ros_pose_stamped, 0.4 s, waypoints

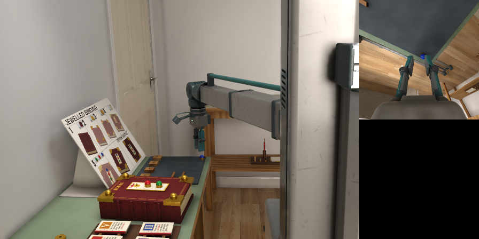R 848 416 67, 0 0 -100, 87 48 0, 27. Camera -597 282 510, 97 14 -22, 13 -99 -5
pose: {position: {x: 0.8482, y: 0.4161, z: 0.0669}, orientation: {x: -0.508, y: -0.862, z: 0.001, w: 0.002}}
gripper: {position: 0.0270}

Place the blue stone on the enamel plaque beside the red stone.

pose: {position: {x: 0.8661, y: 0.4100, z: 0.0515}, orientation: {x: -0.508, y: -0.862, z: 0.000, w: 0.000}}
